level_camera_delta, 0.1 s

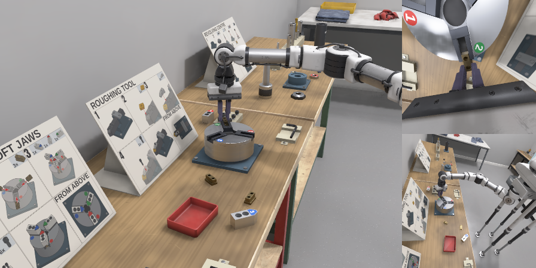R 75 594 1365, 0 100 -2, -99 0 -12, 13. Base. Camera 688, 0 43 90, 100 1 0

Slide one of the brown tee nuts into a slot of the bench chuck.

R500499493499500500487 B500500500
